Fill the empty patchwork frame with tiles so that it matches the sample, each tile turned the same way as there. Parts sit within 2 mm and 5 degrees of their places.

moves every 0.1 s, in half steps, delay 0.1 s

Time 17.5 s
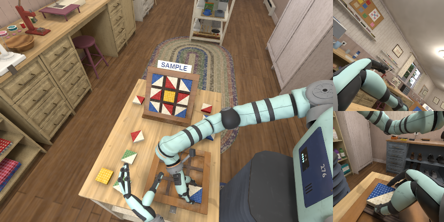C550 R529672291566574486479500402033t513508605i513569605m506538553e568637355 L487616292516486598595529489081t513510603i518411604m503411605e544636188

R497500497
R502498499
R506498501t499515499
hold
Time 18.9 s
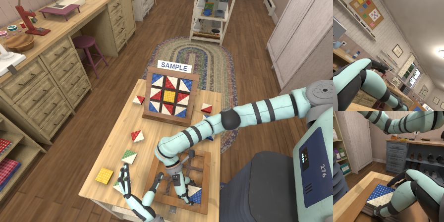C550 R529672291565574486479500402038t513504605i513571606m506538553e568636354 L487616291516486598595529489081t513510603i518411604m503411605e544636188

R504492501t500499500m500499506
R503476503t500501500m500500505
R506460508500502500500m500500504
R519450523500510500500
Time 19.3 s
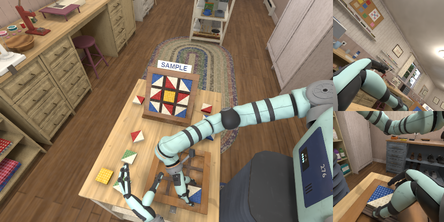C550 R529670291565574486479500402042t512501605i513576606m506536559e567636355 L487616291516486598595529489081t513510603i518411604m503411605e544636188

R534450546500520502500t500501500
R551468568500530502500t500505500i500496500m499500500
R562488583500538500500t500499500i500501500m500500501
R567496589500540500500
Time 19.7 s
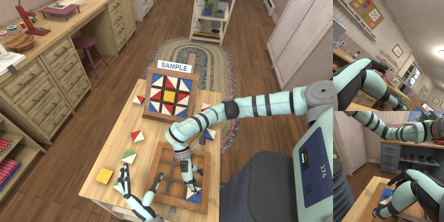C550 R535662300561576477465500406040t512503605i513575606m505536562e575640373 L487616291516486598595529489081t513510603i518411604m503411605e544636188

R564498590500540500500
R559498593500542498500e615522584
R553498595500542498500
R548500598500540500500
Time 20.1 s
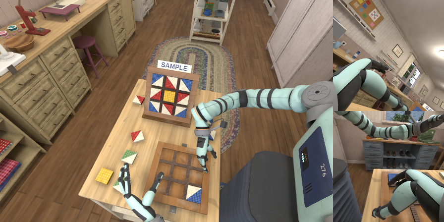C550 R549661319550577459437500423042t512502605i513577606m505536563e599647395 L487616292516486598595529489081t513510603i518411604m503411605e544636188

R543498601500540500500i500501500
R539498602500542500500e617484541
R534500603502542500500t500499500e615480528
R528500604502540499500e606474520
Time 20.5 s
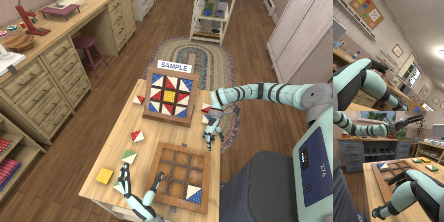C550 R558661341533577446415499447043t512501605i513577606m506536563e627645408 L487616292516486598595529488081t513510603i518411604m503411605e544636188

R524498605502542499500i500501500e598470514
R519500606502542500500e587472505
R513500606502542500500e574476500
R507498607502542500500e559478496
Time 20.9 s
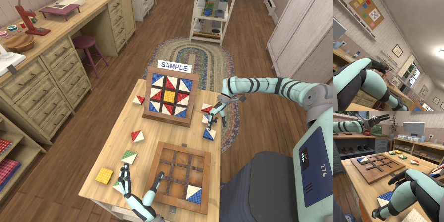C550 R562661364515578439403500476044t512500605i513578606m506536563e649638411 L487616292516486598595529489081t513510603i518411604m503411605e544636188

R501500605504542501500t500499500e545484495
R494500606504542499500e532488496
R491500603502542499500e519492499
R489508594502540499500
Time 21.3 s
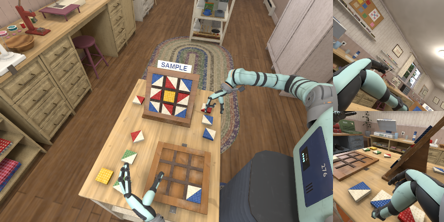C550 R562661387495579439400500508045t512500605i513578606m506536563e660634410 L487616292516486598595529489081t513510603i518411604m503411605e544636188

R490520580502534500500
R496530550502522500500
R501534521
R500520506
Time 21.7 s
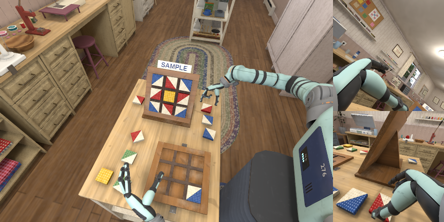C550 R559665404481579442405500531045t512499605i513578606m506536563e662636409 L487616292516486598595529489081t513510603i518411604m503411605e544636188

R500504500502502500500
hold
hold
hold
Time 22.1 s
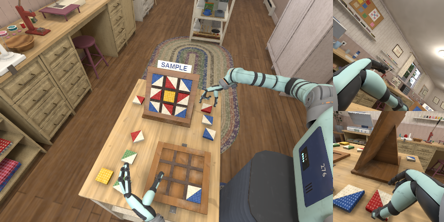C550 R559668405480580443405500533045t512499605i513578606m506536563e662637408 L487616292516486598595529489081t513510603i518411604m503411605e544636188

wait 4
R503510495
R506522491
R506524493
R503520497t500502500i500499500
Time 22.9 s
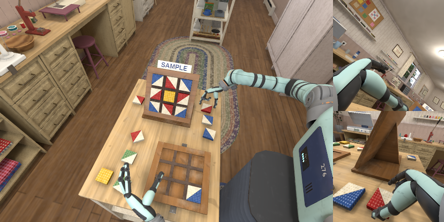C550 R559671404480580443405500533045t512499605i513578606m506536563e662639407 L487616292516486598595529489081t513510603i518411604m503411605e544636188

R502512499t500508500i500494500
R502506499t500511500i500490500
Rt500511500i500490500
Rt500509500i500491500
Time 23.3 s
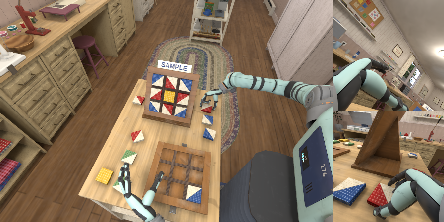C550 R560675403480580443405500533036t512506605i513573606m506536563e662641405 L487616292516486598595529489081t513510603i518411604m503411605e544636188

Rt500501500i500498500m500500499
Rt501506500i501493500m500500497
Rt501511499i501488499
Rt501512499i501489499m500500497
Rt501514499i501487499m500500497
Rt501515498i501486498
R500494500m500500497
R500478500
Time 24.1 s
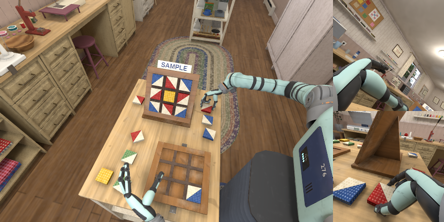C550 R560675403480580443405500533032t513509605i513570606m506536558e662641405 L487616292516486598595529489081t513510603i518411604m503411605e544636188

R505456497
R520438495m500500498e518470511
R531434483500498500500
R522458446
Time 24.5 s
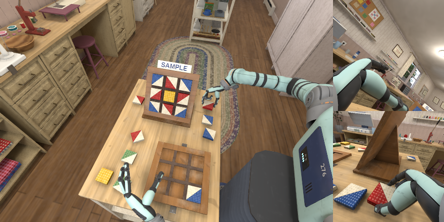C550 R561667403480580443405500533032t513509604i513570605m506536556e664636407 L487616292516486598595529489081t513510603i518411604m503411605e544636188

R506484409500496500500t500514499m500501498
R493496395e491516496
R485498395498496500500e474528496
R481496394e462536497
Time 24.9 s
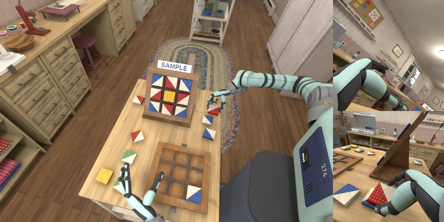C550 R563662386481580443405500531032t512508604i513570605m506537553e667634407 L487616292516486598595529489081t513510603i518411604m503411605e544636188

R478496396500496502500e451544492
R474496397500496502500e437552487
R470496398500496500500e424556481
R460496402500496500500e410558474
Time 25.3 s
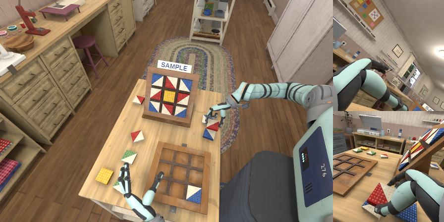C550 R558662363483580443404500528033t512508605i513570605m506537553e656644405 L487616292516486598595529489081t513510603i518411604m503411605e544636188

R451496407e401556467
R441496413498496500500e394548461
R433496420e392538455
R425498430500496500500e394526453
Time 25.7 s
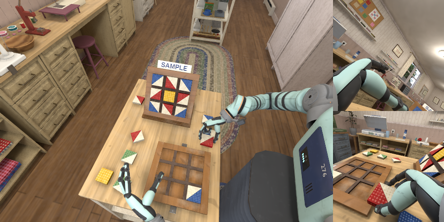C550 R546662342485580442403500526033t512508605i513570605m506537553e634656398 L487616292516486598595529489081t513510603i518411604m503411605e544636188

R418498439
R412496447500496502500
R407496452
R406498456500498500500
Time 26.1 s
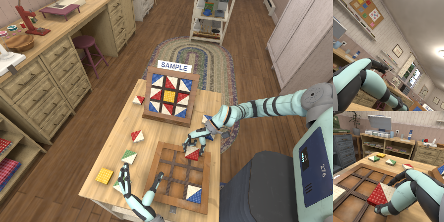C550 R528662328486580441403500523033t512508605i513570605m506537553e611659388 L487616292516486598595529489081t513510603i518411604m503411605e544636188

R409500459500498500500
R416510463500498502500
R429522470
R459530484
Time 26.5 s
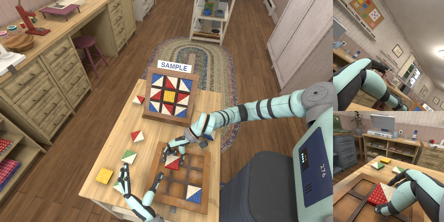C550 R507663318488580441402501521033t512508605i513570605m506537553e593656378 L487616291516486598595529489081t513510603i518411604m503411605e544636188

R486532497
R499522504
hold
Rt502514499
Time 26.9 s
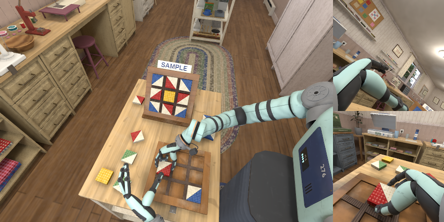C550 R501669315488580441402500521033t512508605i513570605m506537553e591656374 L487616292516486598595529489081t513510603i518411604m503411605e544636188

hold
hold
hold
hold
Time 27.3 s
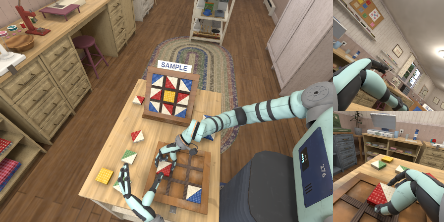C550 R501670315487580441402500521033t513508605i513570605m506537553e591656374 L487616291516486598595529489081t513510603i518411604m503411605e544636188

R503498503
hold
hold
hold
R502500500500498500500
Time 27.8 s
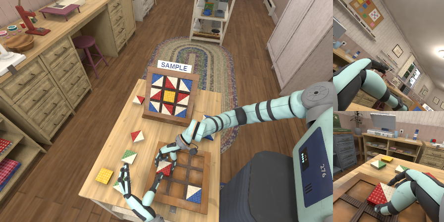C550 R501670316487580441402500521033t513508605i513570605m506537553e591656374 L487616291516486598595529489081t513510603i518411604m503411605e544636188

R502504500
R502506500500498500500
R502504500
R501502504
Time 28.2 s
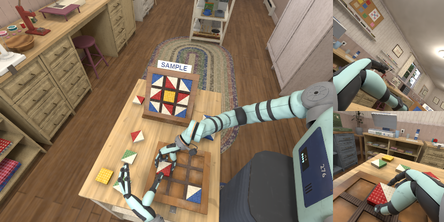C550 R501671315488580441402500519033t513508605i513570605m506537553e591656374 L487616291516486598595529489081t513510603i518411604m503411605e544636188

R499500506
R498500508
R498500508
R501500502
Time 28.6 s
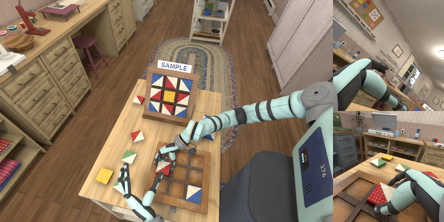C550 R501672316489580441402500519033t514508605i513569605m506537553e591656374 L487616291516486598595529489081t513510603i518411604m503411605e544636188

R504500499t499515498i501488499
hold
hold
hold
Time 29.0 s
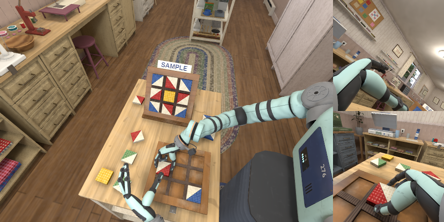C550 R501673316488580441402500519033t514508604i513570605m506537553e592656374 L487616291516486598595529489081t513510603i518411604m503411605e544636188

R502496500t499511499i500490499
Rt500504500i500497500
R501494502t500499500i500501500
Rt500499500
Rt500498500i500502500
Rt500498500i500502500
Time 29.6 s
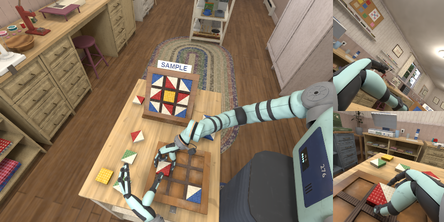C550 R501672316488580441402500519036t513506604i513571605m506537553e591656374 L487616292516486598595529489081t513510603i518411604m503411605e544636188

Rt500495500i500505500m500500501
Rt500496500m500499505
Rt500498500m500500505
R502494500m500500505
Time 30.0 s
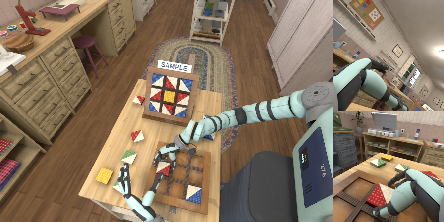C550 R501672316488580441402500519042t513502604i513576605m506537556e591656374 L487616292516486598595529489081t513510603i518411604m503411605e544636188

R504478501m500500505
R503462503500502500500
R492452517500512500500
R478450532498522501500t499500500i499501500m500500501
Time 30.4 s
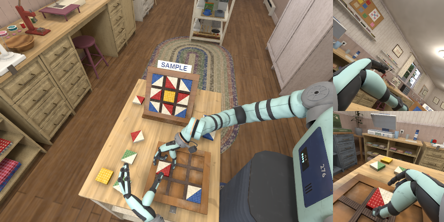C550 R500667317487580441402500521042t513502604i513576605m506537561e590655375 L487616291516486598595529489081t513510603i518411604m503411605e544636188

R466466545498534501500
R457486557496544501500t500499500i500501500
R454496561495548503500t500499500
R454498561497548503500i500501500
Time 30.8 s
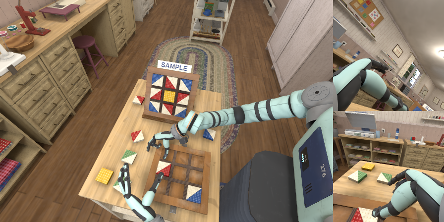C550 R491661328471578445412501547043t513501604i512577605m506537562e588654373 L487616291516486598595529489081t513510603i518411604m503411605e544636188

R454498561499548504500i500501500e477484492
R452498560499550504500t500499500i500501500e471474499
R452498562497550503500e467468498
R452500560499548504500t500499500i500501500e464464497
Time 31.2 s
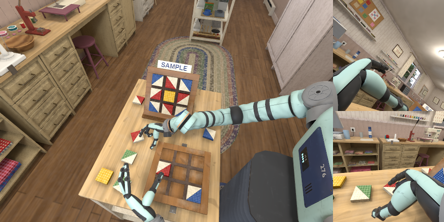C550 R479661342451576458435501576044t513500604i513578605m506537562e583651371 L487616291516486598595529489081t513510603i518411604m503411605e544636188

R455508557500546506500e465468485
R461520550499540504500
R478528532500526502500
R495530513
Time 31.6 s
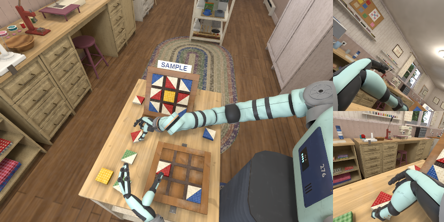C550 R469665354439575474461501592045t513500604i513579605m506537562e576644368 L487616291516486598595529489081t513510603i518411604m503411605e544636188

R501518504
hold
R504498501
hold
R502500500
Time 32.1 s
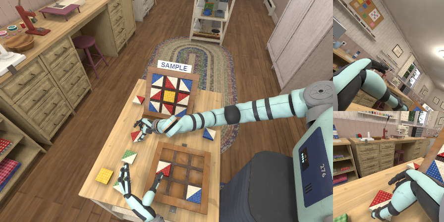C550 R469669355438575476464500593045t513500604i513579605m506537562e576645366 L487616292516486598595529489081t513510603i518411604m503411605e544636188

R504510501500502502500
R506520500500504502500
R504522499
R502518500t500503500i500497500
